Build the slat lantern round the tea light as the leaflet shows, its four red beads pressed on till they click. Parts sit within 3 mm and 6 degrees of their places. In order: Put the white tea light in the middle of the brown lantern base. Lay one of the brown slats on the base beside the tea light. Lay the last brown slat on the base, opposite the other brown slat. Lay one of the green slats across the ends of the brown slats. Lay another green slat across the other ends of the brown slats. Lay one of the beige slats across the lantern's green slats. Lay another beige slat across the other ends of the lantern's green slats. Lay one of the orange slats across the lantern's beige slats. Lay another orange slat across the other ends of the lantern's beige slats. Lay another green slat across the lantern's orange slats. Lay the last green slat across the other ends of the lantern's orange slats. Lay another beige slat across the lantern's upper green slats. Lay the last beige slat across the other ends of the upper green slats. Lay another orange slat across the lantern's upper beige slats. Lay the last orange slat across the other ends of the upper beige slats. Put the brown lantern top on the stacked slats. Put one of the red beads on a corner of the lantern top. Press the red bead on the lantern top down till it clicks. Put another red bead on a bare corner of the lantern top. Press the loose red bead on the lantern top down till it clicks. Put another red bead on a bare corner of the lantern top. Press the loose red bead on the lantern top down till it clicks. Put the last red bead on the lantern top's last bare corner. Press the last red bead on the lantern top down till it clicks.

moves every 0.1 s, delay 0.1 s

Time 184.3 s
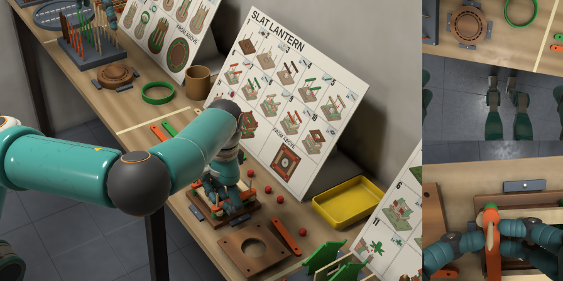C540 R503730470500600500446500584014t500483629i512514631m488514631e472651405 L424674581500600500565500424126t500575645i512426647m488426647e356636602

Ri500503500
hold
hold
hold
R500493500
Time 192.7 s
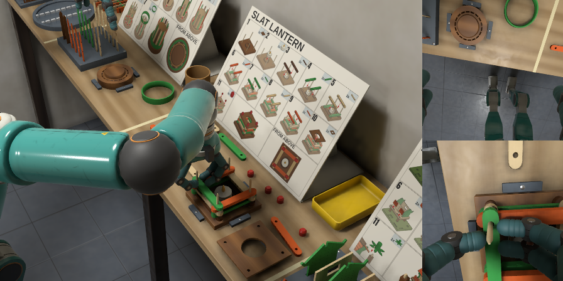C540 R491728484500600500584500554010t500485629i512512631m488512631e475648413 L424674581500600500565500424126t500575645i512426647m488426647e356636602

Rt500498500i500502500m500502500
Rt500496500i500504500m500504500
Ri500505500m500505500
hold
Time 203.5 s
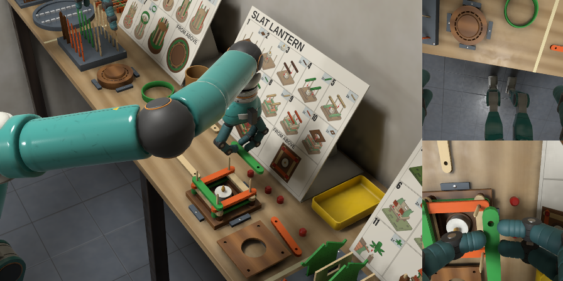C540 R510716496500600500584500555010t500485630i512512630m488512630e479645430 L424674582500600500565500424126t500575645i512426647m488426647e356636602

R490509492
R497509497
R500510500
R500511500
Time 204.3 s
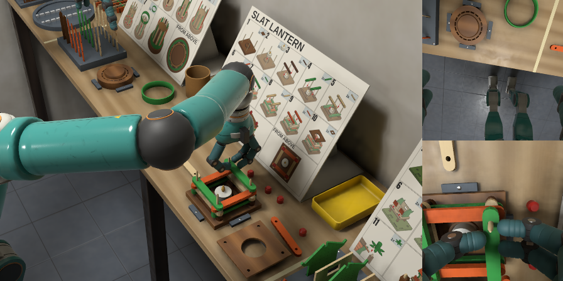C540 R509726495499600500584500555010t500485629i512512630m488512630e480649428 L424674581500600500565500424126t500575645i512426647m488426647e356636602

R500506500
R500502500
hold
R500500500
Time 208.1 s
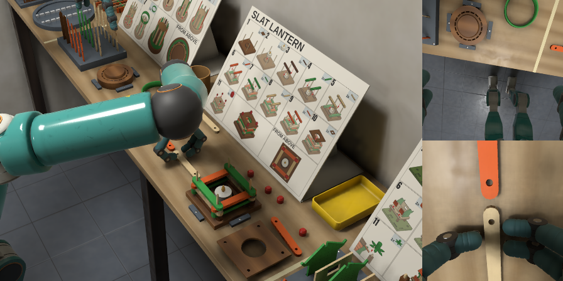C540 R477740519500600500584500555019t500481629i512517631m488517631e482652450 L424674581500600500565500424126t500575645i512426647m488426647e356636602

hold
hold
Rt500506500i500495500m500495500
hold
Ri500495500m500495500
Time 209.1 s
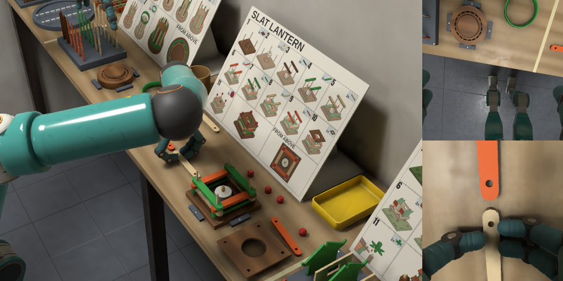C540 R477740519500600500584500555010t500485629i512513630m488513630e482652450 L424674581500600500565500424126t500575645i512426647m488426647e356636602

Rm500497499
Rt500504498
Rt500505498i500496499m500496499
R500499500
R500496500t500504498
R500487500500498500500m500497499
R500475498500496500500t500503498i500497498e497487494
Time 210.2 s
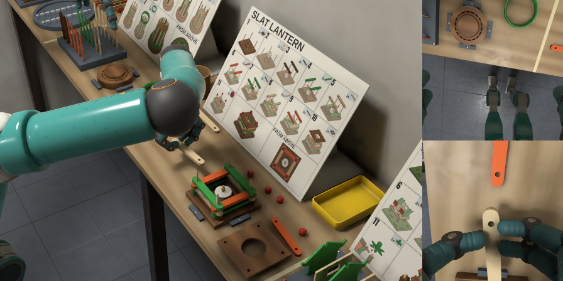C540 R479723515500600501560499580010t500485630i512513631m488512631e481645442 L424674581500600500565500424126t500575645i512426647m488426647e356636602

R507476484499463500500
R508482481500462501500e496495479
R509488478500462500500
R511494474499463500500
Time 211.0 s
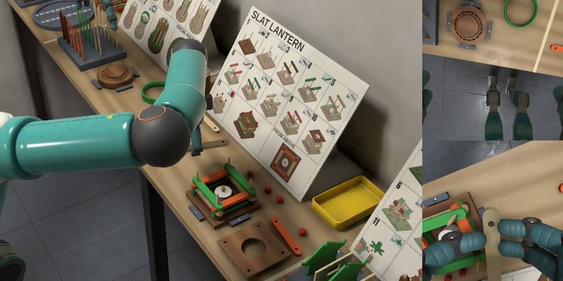C540 R487714496500600501462500592010t500485630i512513631m488513631e477646421 L424674581500600500565500424126t500575645i512426647m488426647e356636602

R505501489499485500500
R502500495
R501500499500499500500
hold
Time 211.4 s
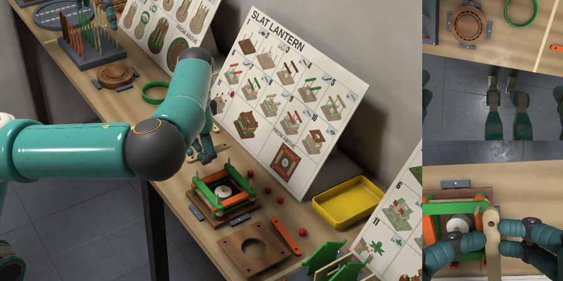C540 R489715492500600500445500584010t500485630i512513631m488513631e477646418 L424674581500600500565500424126t500575645i512426647m488426647e356636602

hold
R504503492
R507505486500501500500
R505507489
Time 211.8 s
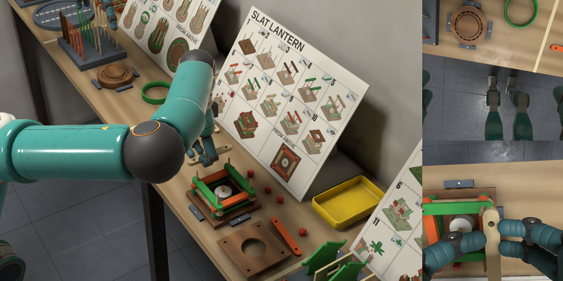C540 R491716488500600500446500584010t500485630i512513631m488513631e476647416 L424674581500600500565500424126t500575645i512426647m488426647e356636602

R502508497
R501509500
R500510500e500498502
R500513500
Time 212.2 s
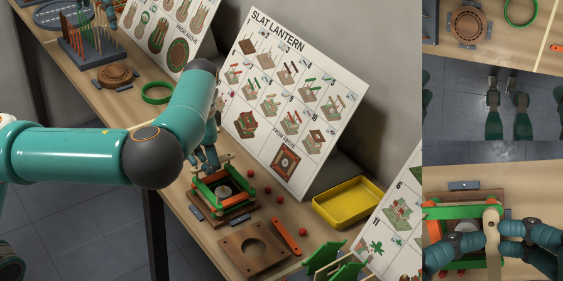C540 R491720488500600500446500584010t500485630i512513631m488513631e476647416 L424674581500600500565500424126t500575645i512426647m488426647e356636602

R500515501
R500514500
R500509500
R500504500
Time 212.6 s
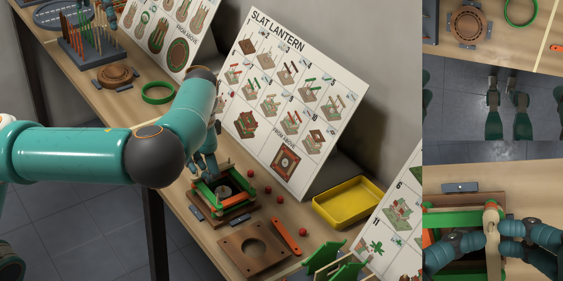C540 R491725488500600500446500584010t500485630i512513631m488513631e476648417 L424674581500600500565500424126t500575645i512426647m488426647e356636602

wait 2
R500500500t500502499i500499499
Rt500501500i500499500m500499500
Rt500499500i500501500m500501500
Rt500498500i500502500m500503500
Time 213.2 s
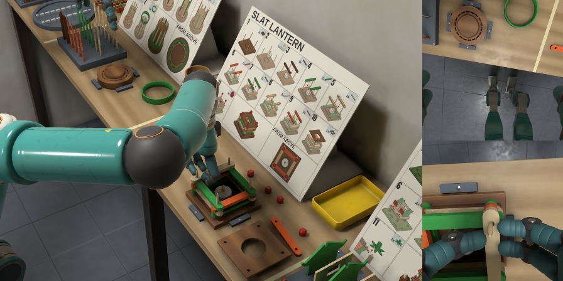C540 R491726488500600500446500584010t500485630i512513631m488513631e477648417 L424674581500600500565500424126t500575645i512426647m488426647e356636602

Rt500496500i500504500m500504500
Ri500505500m500505500
Rm500503500
Ri500502500
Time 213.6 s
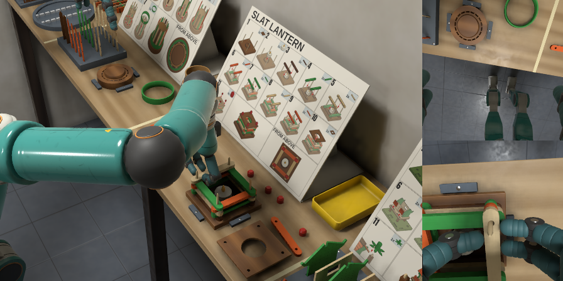C540 R491726488500600500446500584018t500482630i512517631m488517631e477648417 L424674581500600500565500424126t500575645i512426647m488426647e356636602

hold
hold
R500483500
R500468503
R503473521
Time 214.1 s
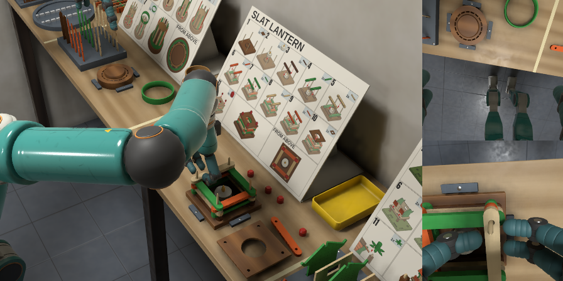C540 R492721488500600500446500584019t500481630i512518631m488517631e476647416 L424674581500600500565500424126t500575645i512426647m488426647e356636602

R505488543
R507502557
R508510561e512503560
R508513561e507504561
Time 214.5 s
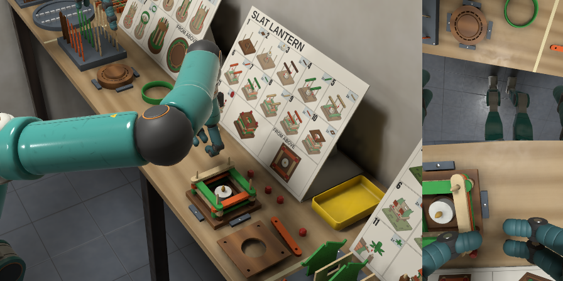C540 R493717508500600500446500584019t500481630i512518631m488517631e481647438 L424674582500600500565500424126t500575645i512426647m488426647e356636602

R507514562
R507514563
R508514562
R507513557501499499500
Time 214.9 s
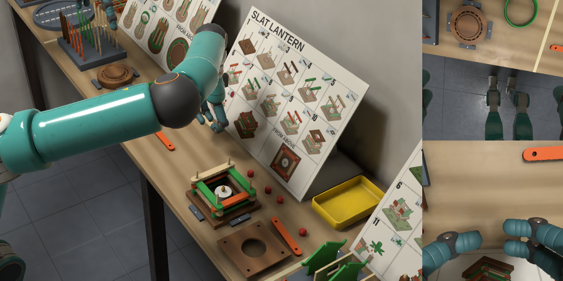C540 R496724538499600499446500584019t500481630i512518631m488517631e480653466 L424674581500600500565500424126t500575645i512426647m488426647e356636602

R506512548
R504507532
R503504516
hold
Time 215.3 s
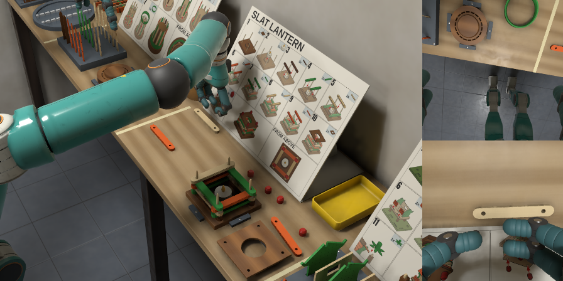C540 R497727553500600500445500584019t500481630i512518631m488517631e474659482 L424674582500600500565500424126t500575645i512426647m488426647e356636602

R501501501
R500500500
hold
Rm500492503
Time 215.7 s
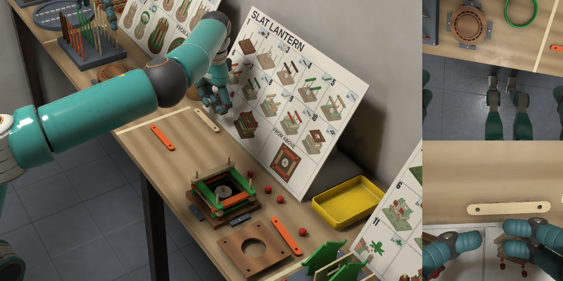C540 R497728553500600500445500584019t500481630i512518631m488517631e474659482 L424674581500600500565500424126t500575645i512426647m488426647e356636602

Rm500493503
Rm500494503
Rm500500504
Rm500503505
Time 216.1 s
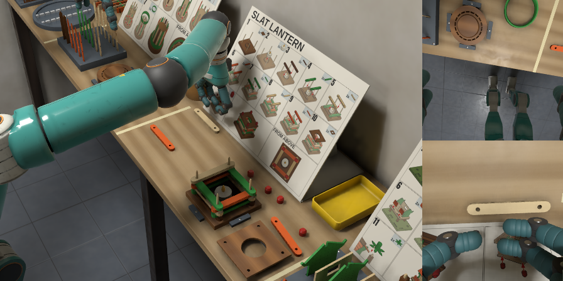C540 R498728553500600500445500584017t500481630i512518631m488513637e474659482 L424674581500600500565500424126t500575645i512426647m488426647e356636602

Rm500504505
Rm500504505
Rm500505505
Rm500505504
Rm500506504
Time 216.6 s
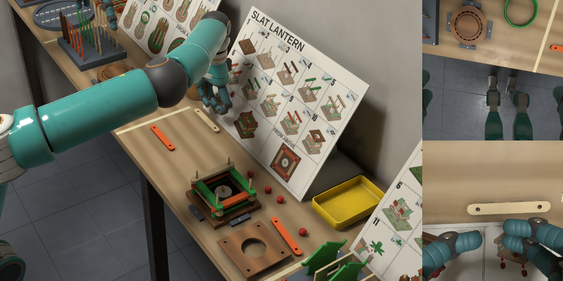C540 R498728553500600500445500584020t500481630i512518631m488519643e474659482 L424674581500600500565500424126t500575645i512426647m488426647e356636602

Rm500506504
hold
hold
R499506499e500499500
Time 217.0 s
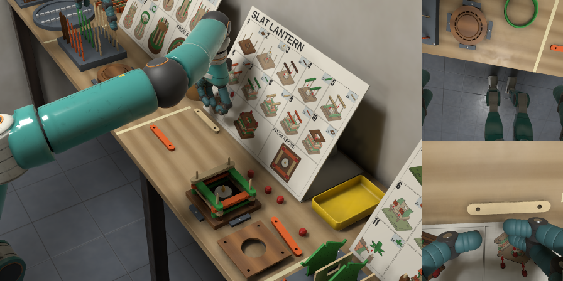C540 R498728553500600500445500584023t500481630i512518631m488525647e474659482 L424674581500600500565500424126t500575645i512426647m488426647e356636602

R497512498
R496515497
R496516497
R498514498
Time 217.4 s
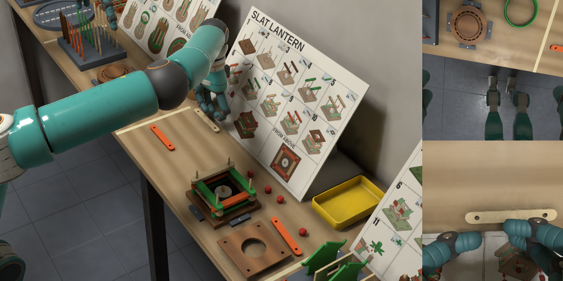C540 R496734552500600500445500584023t500481630i512518631m488525647e475660481 L424674581500600500565500424126t500575645i512426647m488426647e356636602

R498511498
R495506497
R491502495
R490500493
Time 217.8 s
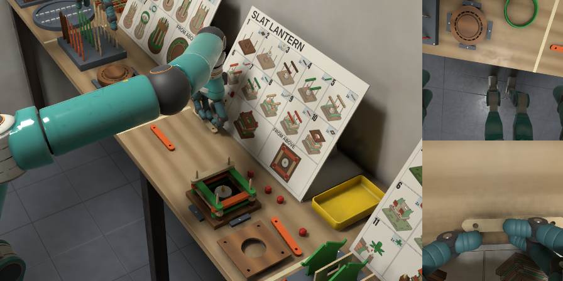C540 R493737550500600500445500584023t500481630i512518631m488525647e476661479 L424674581500600500565500424126t500575645i512426647m488426647e356636602

R491499494
R494500496
hold
hold
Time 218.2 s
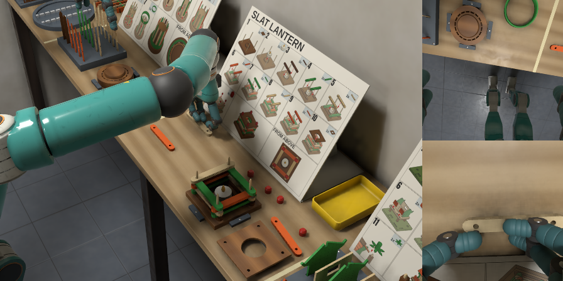C540 R491736548500600500445500584023t500481630i512518631m488525647e477660476 L424674581500600500565500424126t500575645i512426647m488426647e356636602

hold
R500492501m500511489
R501486502500503500500m500507484
R498489505500517500500m500506485e497492506
R494497508500531500500m500497492e495492509
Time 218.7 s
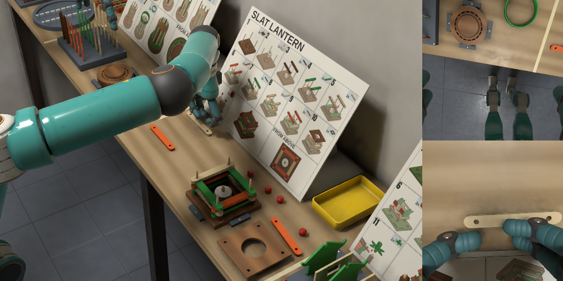C540 R491733549500600500455500589026t500481630i512518631m488530633e476658477 L424674581500600500565500424126t500575645i512426647m488426647e356636602

R493499509500538500500m500492498
R494499509500540500500m500488500
R493500509500540500500t500501499i500498499m500499499
R493500509500540500500t500506497i500495498m500499498
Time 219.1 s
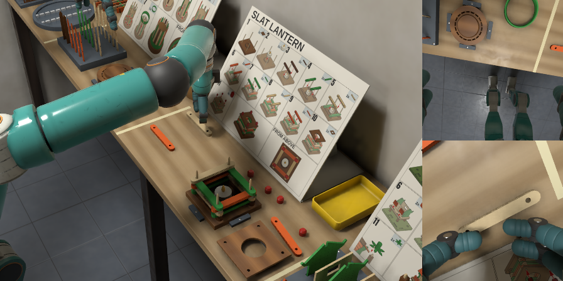C540 R488732553500600500504500600022t500481630i512518631m488522631e474657481 L424674581500600500565500424126t500575645i512426647m488426647e356636602

R493500509500540500500t500499499i500499499m500498499e494495508
R493500509500540500500t500501499i500497499m500493499e493493509
R493500509500539500500t500503498i500496498m500491498
R494500508500536500500t500499501i500502501m500497501
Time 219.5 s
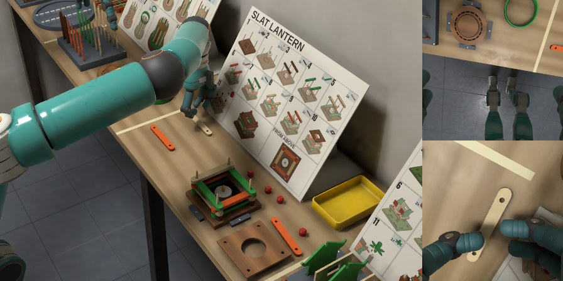C540 R485732557500600500566500575015t500484628i512514629m488518629e471655486 L424674581500600500565500424126t500575645i512426647m488426647e356636602

R496500505500526500500
R497500503500515500500
R498500502500507500500
hold
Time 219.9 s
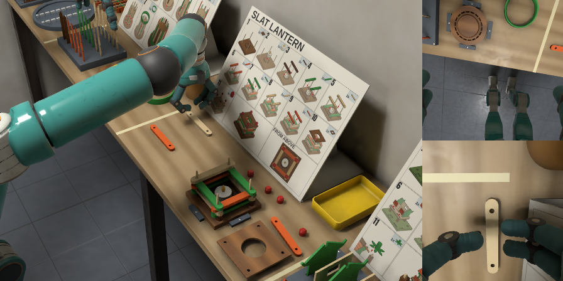C540 R483732559500600500583500556018t500482629i512516630m488518631e470655487 L424674581500600500565500424126t500575645i512426647m488426647e356636602

Ri500501500
hold
R501501499
R500510500
R500518500
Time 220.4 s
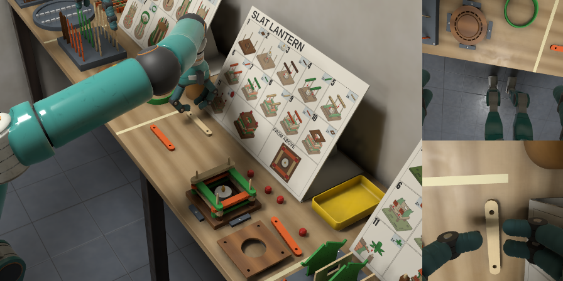C540 R483734559500600500584500555019t500482629i512517631m488518631e471656488 L424674581500600500565500424126t500575645i512426647m488426647e356636602

R500519500
R500514500
R500508500
hold
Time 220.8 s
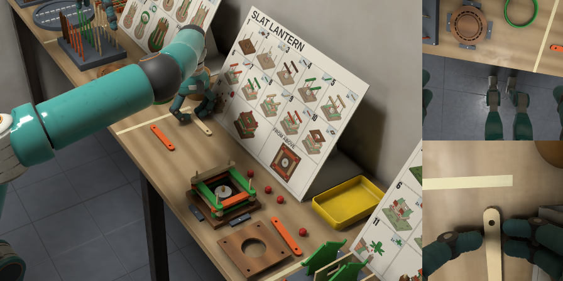C540 R483740559500600500584500555019t500482629i512517631m488518631e471660488 L424674581500600500565500424126t500575645i512426647m488426647e356636602

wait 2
Rt500505500i500495500m500495500
hold
Ri500495500m500495500
Rt500503500i500495500m500495500
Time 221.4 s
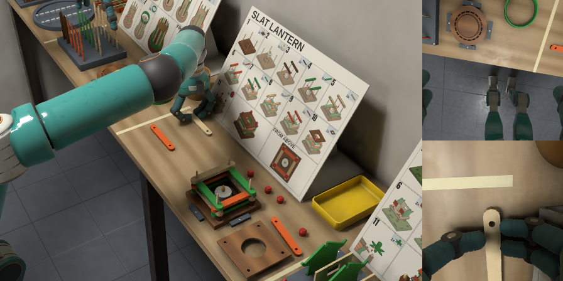C540 R483740559500600500583500555011t500486629i512513631m488514631e471660488 L424674581500600500565500424126t500575645i512426647m488426647e356636602

Rt500499499i500499499m500499499
Rt500502498i500498498m500498498
hold
Rt500504498i500498499m500498499
Ri500497499m500497499
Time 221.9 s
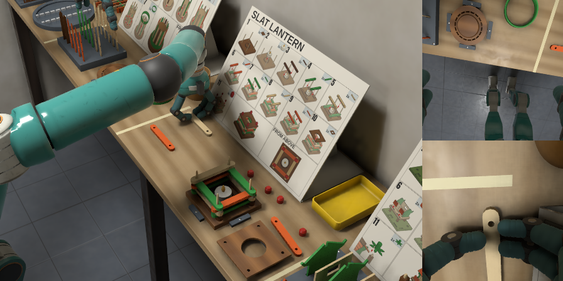C540 R483740559500600500583500555010t500485629i512513630m488513630e471660488 L424674581500600500565500424126t500575645i512426647m488426647e356636602

Rt500504498
Rt500505498i500496499m500496499
R500499500
R500496500t500504498i500497499m500497499
R500487498500498500500e500489496
R501474494500496500500t500503498e502482491
R503470480500489500500e509478476
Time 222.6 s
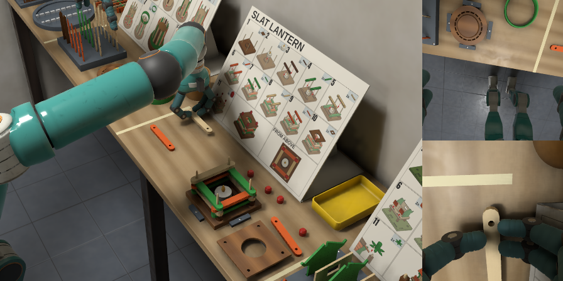C540 R484734558500600500582500557010t500486629i512513631m488513631e471655486 L424674581500600500565500424126t500575645i512426647m488426647e356636602

R507475459500479500500m500498499e517478456 Le500500500
R510480445500471500500i500498499e518479443
R511483440500468501500
R510483440499468501500
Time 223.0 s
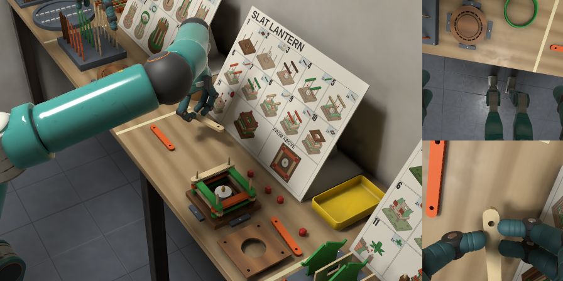C540 R489723533500600501549499587010t500486629i512513631m488513631e479647464 L424674581500600500565500424126t500575645i512426647m488426647e356636602

R510483441499468500500
R510482441500468500500
R511482440499468501500t500502499e496494442
R511486440499468501500e492496446
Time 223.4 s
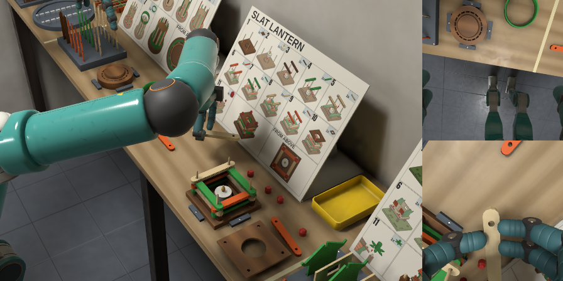C540 R493716511500600501508499600010t500486629i512513631m488513631e480644437 L424674581500600499565500424126t500575645i512426647m488426647e356636602

R511491440499468500500e489501446
R511496440499468500500e486504447
R510500441499469501500e483505451
R508503451500474501500e484505461
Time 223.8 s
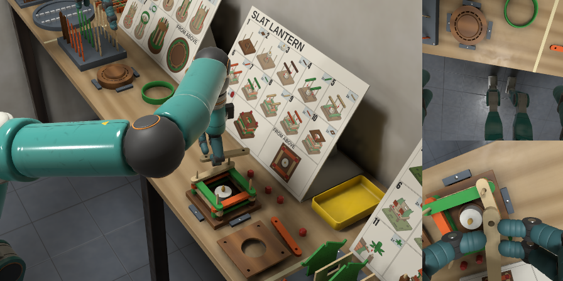C540 R499714482500600500457500590010t500485629i512513631m488513631e474645414 L424674581500600499565500424126t500575645i512426647m488426647e356636602

R506503466500482500500
R504501481499489500500
R502501493
R501500499
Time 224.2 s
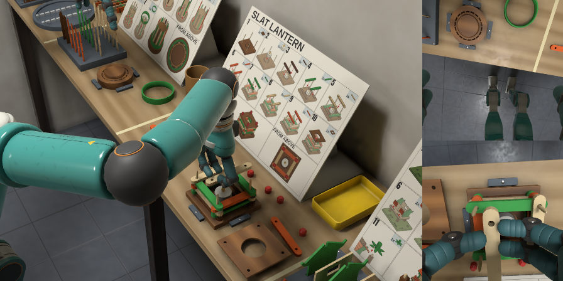C540 R501715475500600500445500584010t500485629i512513631m488513631e471647406 L424674581500600500565500424126t500575645i512426647m488426647e356636602

R500500500
hold
R502501496
R507504488
R509507486500501500500
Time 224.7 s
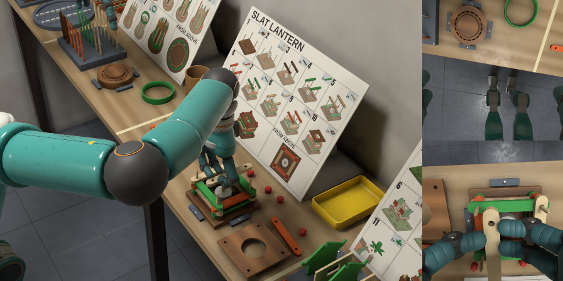C540 R502715472500600500445500584010t500485629i512513631m488513631e470647405 L424674582500600500565500424126t500575645i512426647m488426647e356636602

R505509492
R501509499
R500509501
R500511500
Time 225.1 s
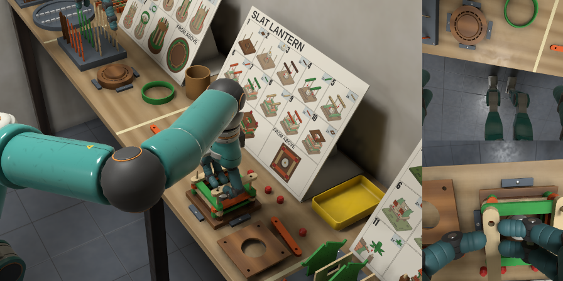C540 R503719470500600500446500584010t500485629i512513631m488513631e470648404 L424674581500600500565500424126t500575645i512426647m488426647e356636602

R500515500
R500515500
R500511500
R500506500
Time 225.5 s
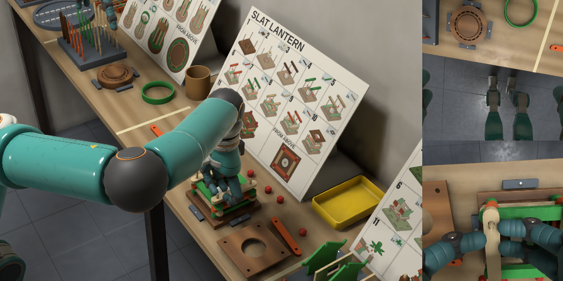C540 R503725470500600500446500584010t500485629i512513631m488513631e471649405 L424674581500600500565500424126t500575645i512426647m488426647e356636602

R500503500
hold
hold
Rm500499500
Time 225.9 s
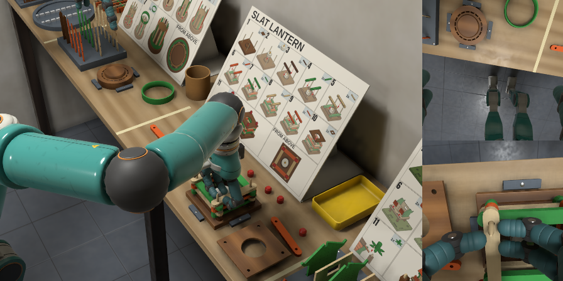C540 R503726470500600500446500584010t500485630i512513631m488513631e471649405 L424674581500600500565500424126t500575645i512426647m488426647e356636602

Rt500501500i500499500
Rt500499500i500501500m500501500
Rt500497500i500502500m500502500
Rt500496500i500504500m500504500
Ri500504500m500504500
hold
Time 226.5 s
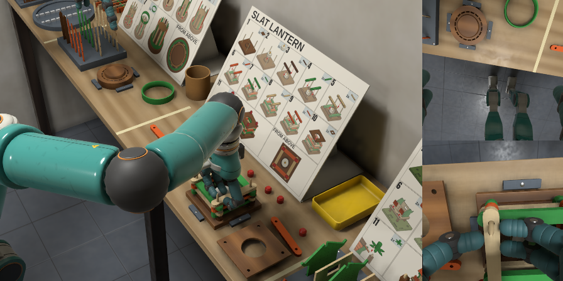C540 R503726470500600500446500584016t500482630i512516631m488516631e471649405 L424674581500600500565500424126t500575645i512426647m488426647e356636602

hold
hold
hold
R500482500
R498466503500502500500
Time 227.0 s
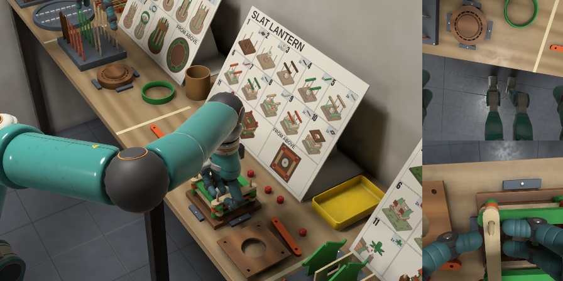C540 R503720470500600500446500584018t500482630i512517631m488517631e471648404 L424674581500600500565500424126t500575645i512426647m488426647e356636602

R489469518500511500500
R481481535500520500500
R475494547500526500500e514491532
R472503551500530500500e515491539
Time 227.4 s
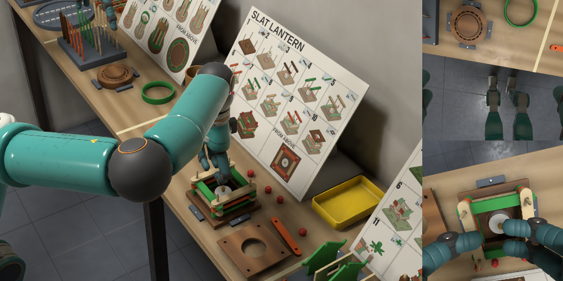C540 R494714486500600500475500597018t500482630i512517631m488517631e474646412 L424674581500600500565500424126t500575645i512426647m488426647e356636602

R471508552500531500500e515494543
R471512551500531500500e514497547
R472515551500532500500e512499550
R472517551500532500500e509501553
